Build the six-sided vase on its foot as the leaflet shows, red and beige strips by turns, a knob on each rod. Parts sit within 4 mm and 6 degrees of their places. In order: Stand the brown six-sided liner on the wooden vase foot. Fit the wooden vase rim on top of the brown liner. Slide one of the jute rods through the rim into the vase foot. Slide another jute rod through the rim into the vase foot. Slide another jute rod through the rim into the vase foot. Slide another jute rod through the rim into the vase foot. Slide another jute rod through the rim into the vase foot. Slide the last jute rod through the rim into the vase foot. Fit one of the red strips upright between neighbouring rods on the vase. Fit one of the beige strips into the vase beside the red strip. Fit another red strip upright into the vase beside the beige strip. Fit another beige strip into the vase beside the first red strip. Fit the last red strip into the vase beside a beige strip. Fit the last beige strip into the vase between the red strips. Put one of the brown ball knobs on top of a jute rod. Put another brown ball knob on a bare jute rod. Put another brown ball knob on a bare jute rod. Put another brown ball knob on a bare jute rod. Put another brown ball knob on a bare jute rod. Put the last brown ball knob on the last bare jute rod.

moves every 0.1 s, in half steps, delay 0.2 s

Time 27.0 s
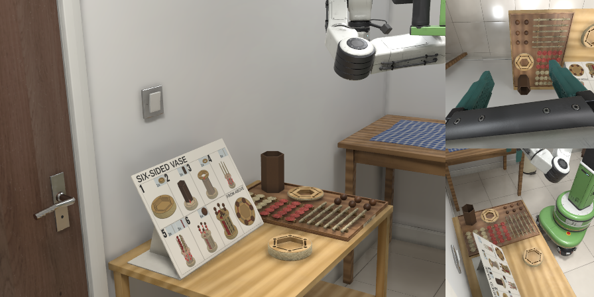C516 R601578738500600500456500410094e581555671

B519457481
B516464485
B512472488
B508481492
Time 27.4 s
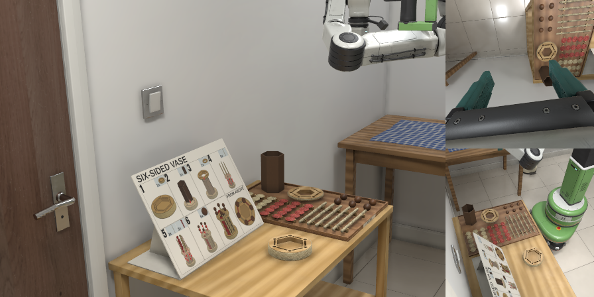C516 R607578766500600500451500413094e583555696

B504491496
hold
hold
hold
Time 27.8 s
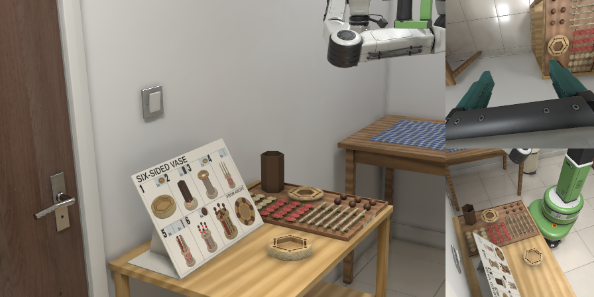C516 R610578779500600500449500414094e584555709

hold
hold
E503501
E519506
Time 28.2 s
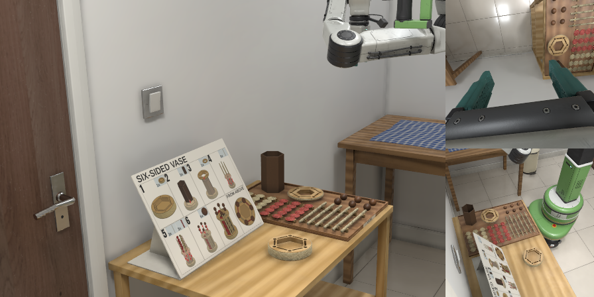C516 R610578779500600500449500414094e584555709

E548514
E582524
E611533
E630538
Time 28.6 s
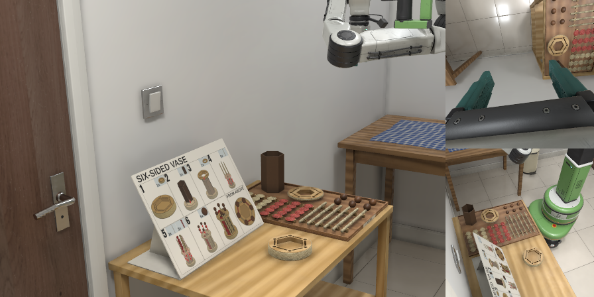C516 R610578779500600500449500414094e584555709

E636540
E627537
E605531
E572521
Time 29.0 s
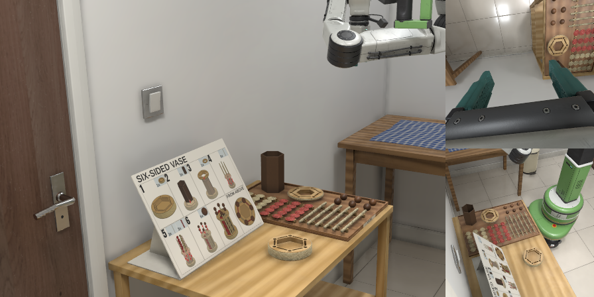C516 R610578779500600500449500414094e584555709

hold
hold
hold
hold
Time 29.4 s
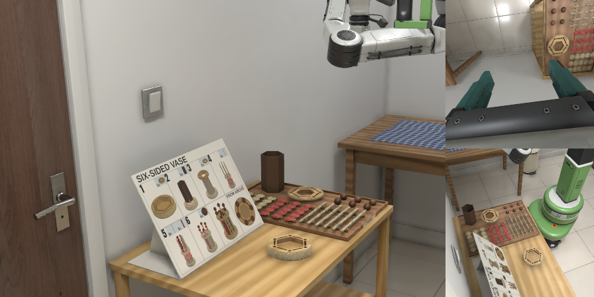C516 R610578779500600500449500414094e584555709

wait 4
R499500503500502500500
R493500504502504499500
R488502508504506499500
R481502513504510501500
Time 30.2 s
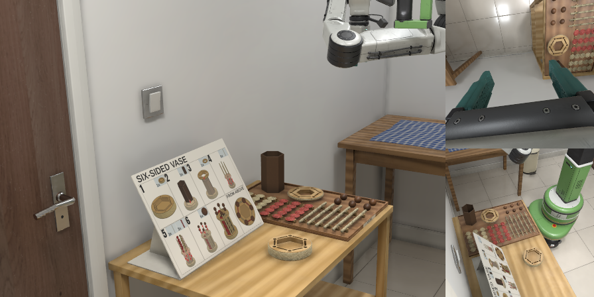C516 R610578779500600500448500414094e584555709

R476504517504514501500
R472506518506516500500
R466506518506518500500
R460508520507520502500
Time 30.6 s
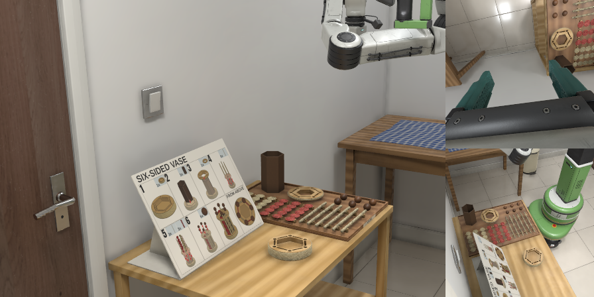C516 R605579782501600503441503419094e585558709

R453510522509524501500
R448514522509526503500
R444516521508526504500e503524503
R439520519506528506500e504528505
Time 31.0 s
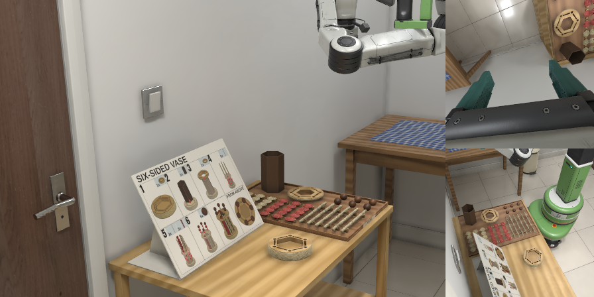C516 R596581787502600509429507430094e585561709

R436522515506530506500e504526501
R432526512507532508500e506526498
R429530509505534509500e506528500
R427536503503534509500e506528500
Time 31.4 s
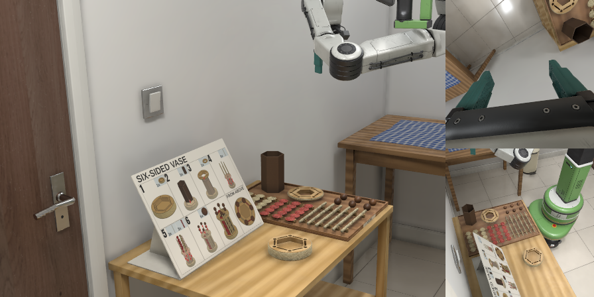C516 R583585790500599514415508447094e586567709

R425540498503534509500e507528502
R426544493501534508500e508528499
R428548488499536509500e509528501
R433552483497536509500e509528501
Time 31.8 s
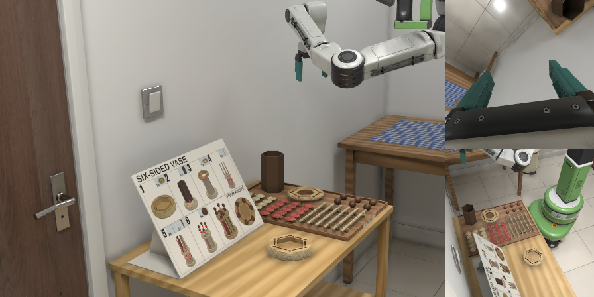C516 R567594791499599516404504471094e588573710

R435554477497536509500e508528499
R439556474494536508500e508526499
R444560472494534506500e509526501
R450560470494534506500e511526501
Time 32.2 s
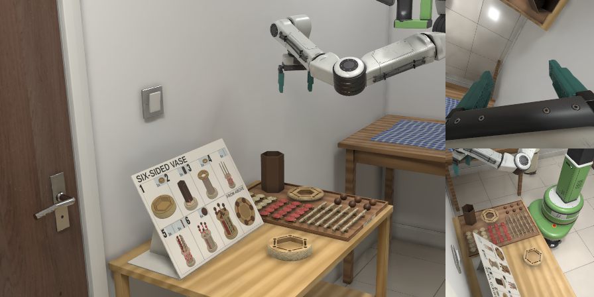C516 R552605787497599515400498498094e589579710

R455560467491534505500e511524501
R461558465491532505500e509522501
R467558465491530503500e509522501
R471554465492528501500e509520501
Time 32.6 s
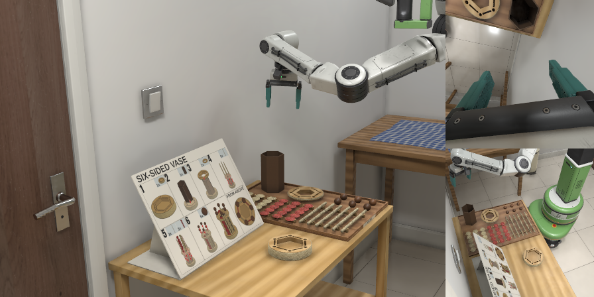C516 R542618780497599510403495523094e591584710

R476550468492526501500e507516502
R482544470494524500500e508516499
R486540471494522500500e506514500
R489534474494518500500e506512500
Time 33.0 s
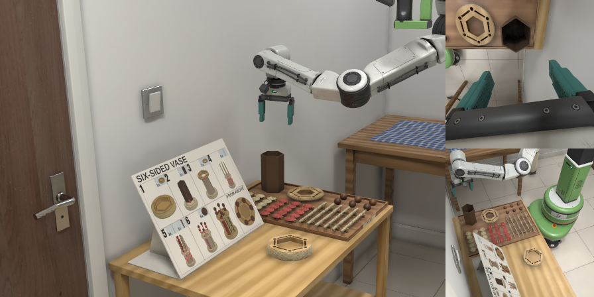C516 R536629774498600505409496541094e593587711

R494528481496514499500e504510501
R495522485497510499500e503506501
R496514489497508499500e503504501
R498506494
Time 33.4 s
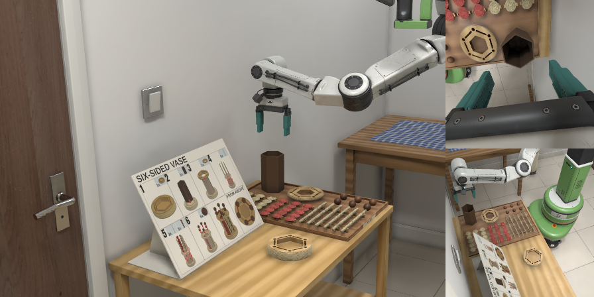C516 R534637768500600501416499554094e594590711

hold
hold
hold
hold
R501500502
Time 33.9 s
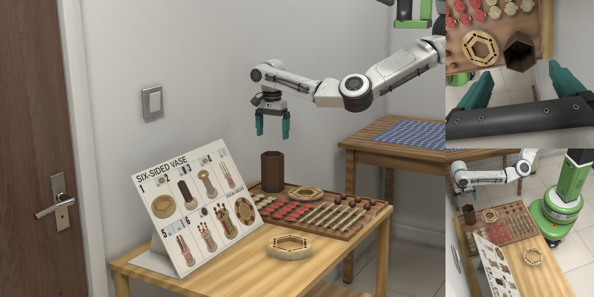C516 R533638767500600500417500556094e594590711

hold
R503498501
hold
hold
R500502500500500500497
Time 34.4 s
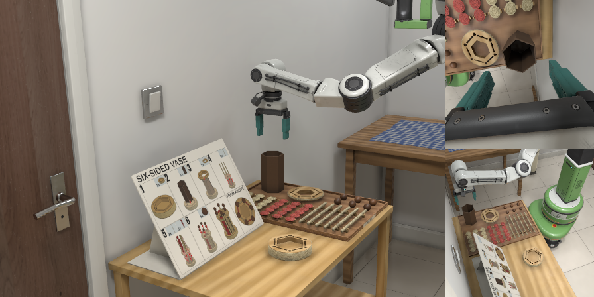C516 R534638767500600500417500556094e594590711

R500516500
R497532499
R497546499500500500496
R497552497
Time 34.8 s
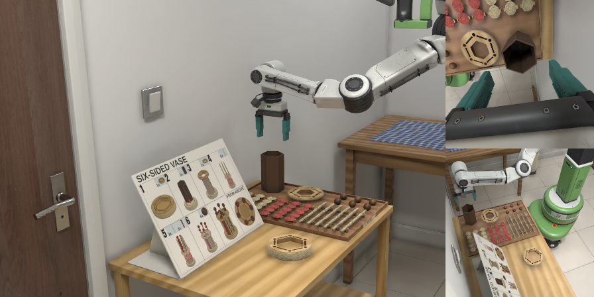C516 R534641767500600500417500556094e594590711

R499546496500500500497
R499536498
R500530500500500500497
R500528500
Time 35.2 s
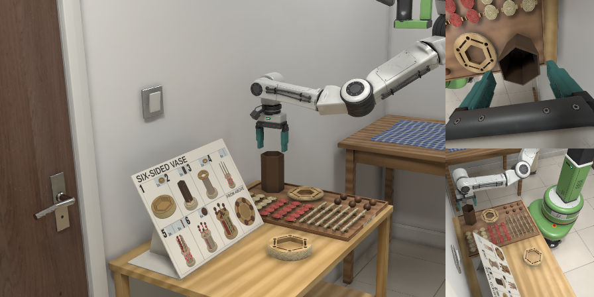C516 R533652767501600500417500556087e596595713

R500528500
R502526499
R500524500
R500520500
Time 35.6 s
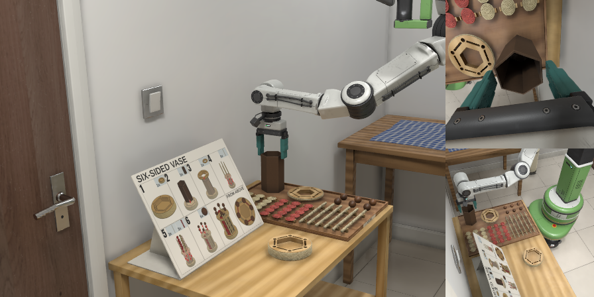C516 R533658766501600500417500556084e597597714

R500512500501500502497
R500504500501500502497
R500498500500500500500
hold
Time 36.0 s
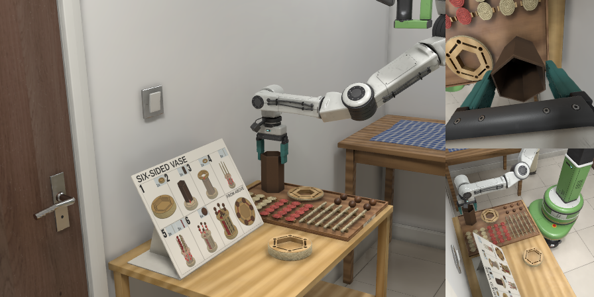C516 R533661766500600500417500556082e598598715

R502498499500500500497
hold
R500500500500500500497
hold
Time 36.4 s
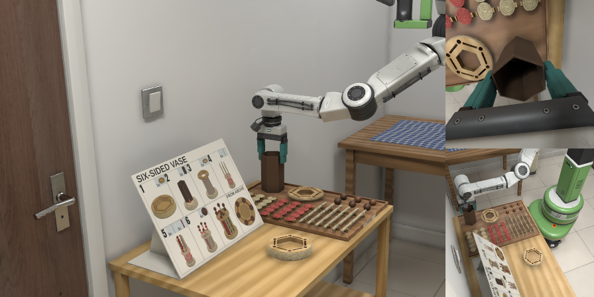C516 R533660766500600500417500556078e598598715

R500500500500500500497
hold
hold
hold
hold
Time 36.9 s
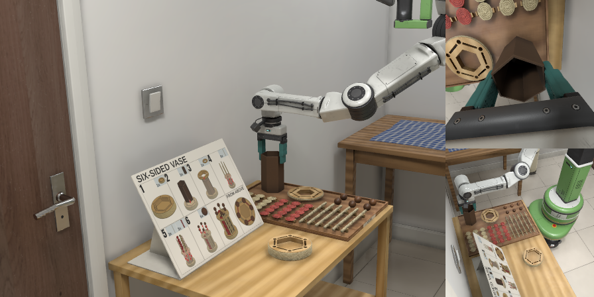C516 R533661766500600500417500556073e598598715

R500496500
R500480500
R501458497
R502438482
R506428460498496501500
R512448428498492501500e511492439
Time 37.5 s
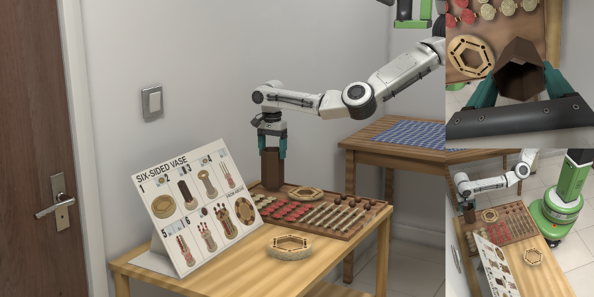C516 R533653765500600500417500556073e597596712

R516478404499490498497e528506425
R518496391501488497500e538514424
R519502394500488500500
R513502432500492500496
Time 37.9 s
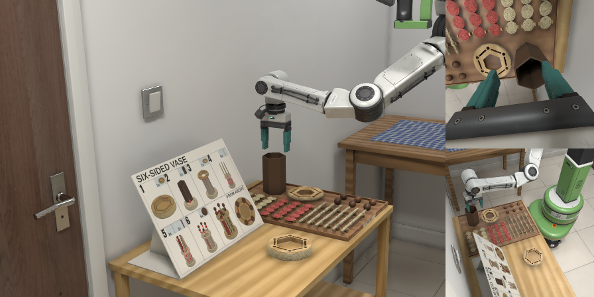C516 R536646746500600500413500550072e602596697

R504500475499496498497
R500500500
R501500502500500500497
R500500500
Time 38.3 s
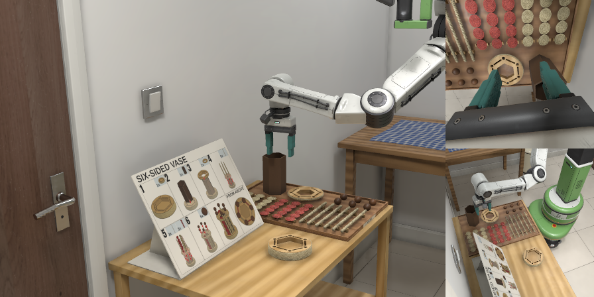C516 R538646738500600500412500547066e606598692

R500500500500500500497
hold
R500498500500500500497
hold
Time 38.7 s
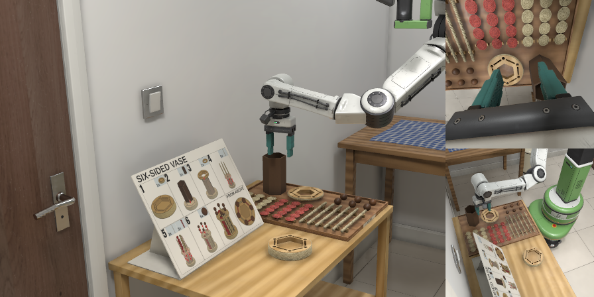C516 R538646738500600500412500547060e606598692

R502500499500500500497
hold
R500500500500500500497
hold
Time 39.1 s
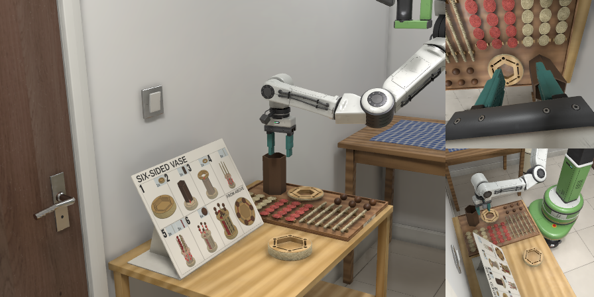C516 R538646738500600500412500547054e606598692

R501498502500500500497
hold
R500498500500500500497
hold
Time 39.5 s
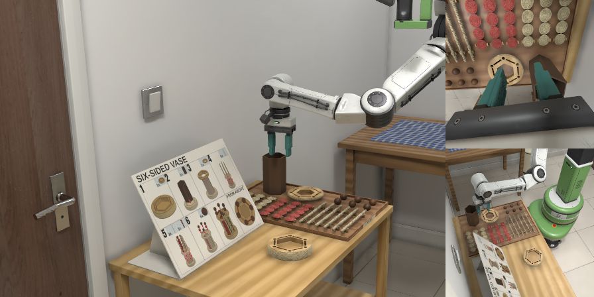C516 R538646738500600500412500547048e606598692

R500500500500500500497
hold
R502500499500500500497
hold
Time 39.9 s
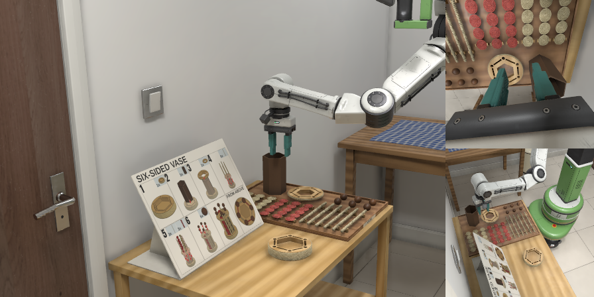C516 R538646738500600500412500547042e606598692

R500500500500500500497
hold
R500498500500500500497
hold
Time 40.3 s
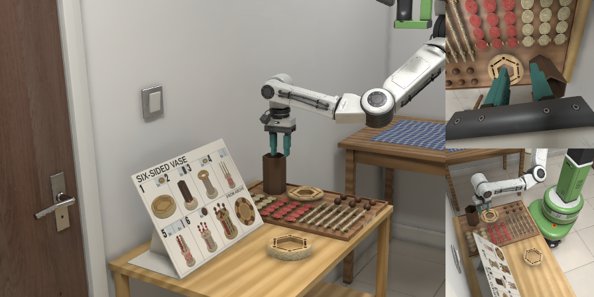C516 R538647738500600500412500547036e606598692

R500498500500500500497
hold
R500500500500500500497
hold
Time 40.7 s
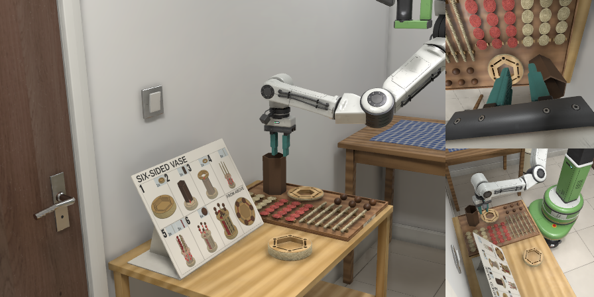C516 R538646738500600500412500547030e606598692

R502500499500500500497
hold
R500498500500500500497
hold
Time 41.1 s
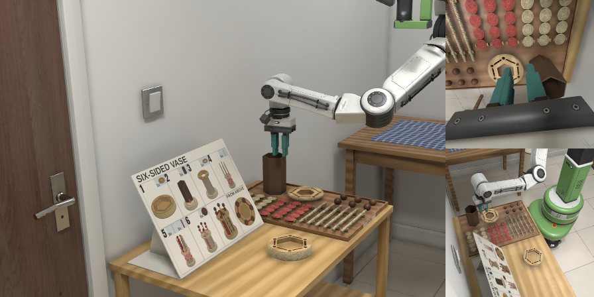C516 R538646738500600500412500547024e606598692

R501500502500500500497
hold
R500500500500500500497
hold
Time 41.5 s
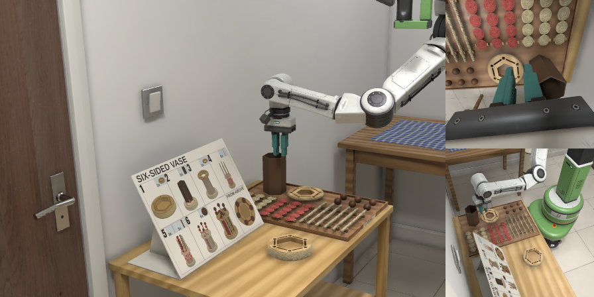C516 R538646738500600500412500547018e606598692

R500498500500500500497
hold
R502498499500500500497
hold
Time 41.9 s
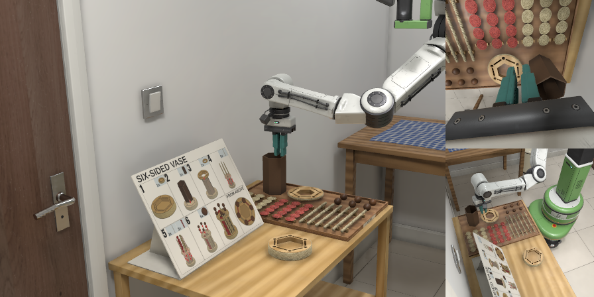C516 R538646738500600500412500547012e606598692

R500500500500500500497
hold
R501500502500500500540
R498496513500502500540
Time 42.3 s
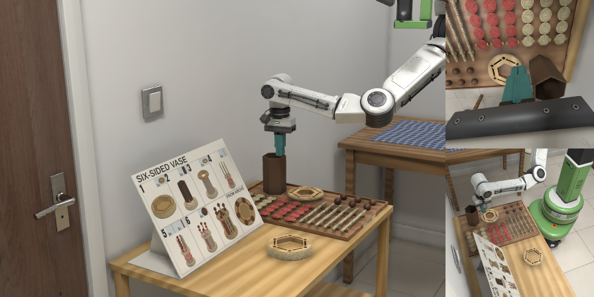C516 R538646738500600500412500547000e606598692

R498494530500502500540
R492488551500504500540
R490484569501506502540
R490484577501508502540
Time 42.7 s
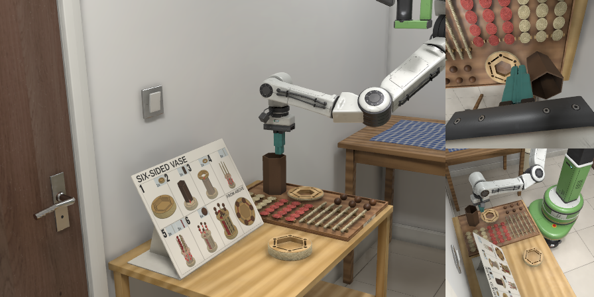C516 R537645744500600500412500548005e604597696

R491486573500508500540
R491488556500506500540
R495492535500502500540
R498496520500500500540
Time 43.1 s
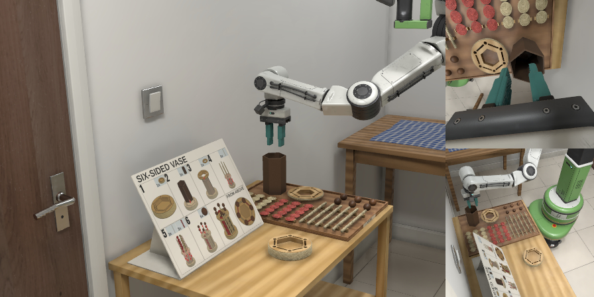C516 R535642759500600500415500553040e598593706

R499498509500500500539
hold
hold
hold
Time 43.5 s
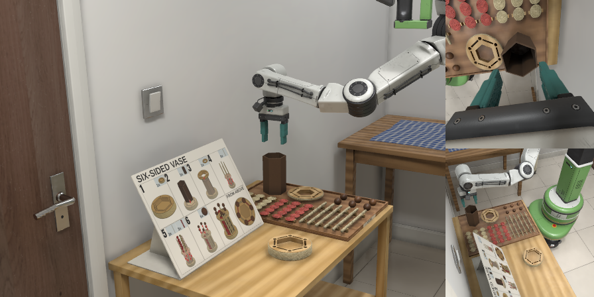C516 R534642761500600500415500553072e597593708

hold
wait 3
R501500497
hold
hold
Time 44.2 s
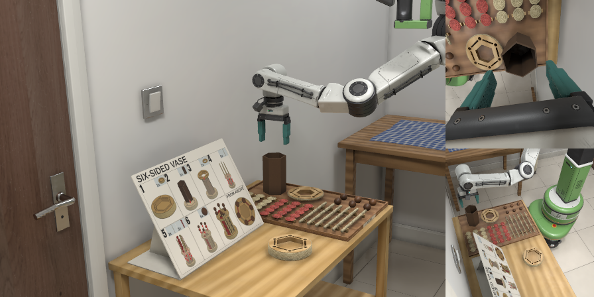C516 R534642761500600500415500553084e597593707

R500498500
hold
R500506500500500500497
R500522500
R501538502
R501544502
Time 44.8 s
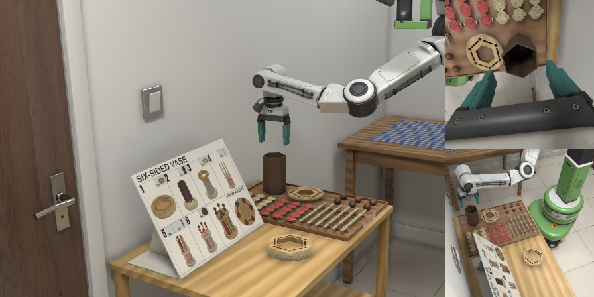C516 R534644761500600500415500553084e597594708

R500542500
R500536500
R500532500
R500528500
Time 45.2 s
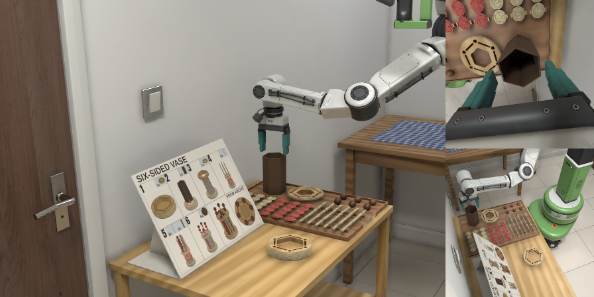C516 R534652761500600500415500553081e598596709

R502528499
R502526499
R500520500
R500510500
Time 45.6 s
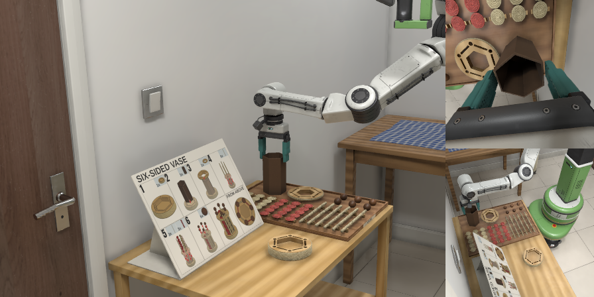C516 R534659761500600500415500553081e600599710

hold
hold
R500498500500500500497
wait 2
R500500500
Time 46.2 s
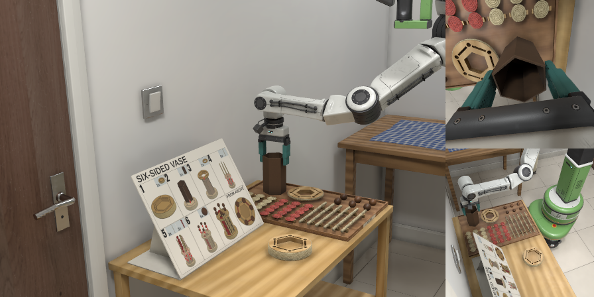C516 R534660761500600500415500553081e600600710

R500500500500500500497
hold
R500500500500500500497
hold
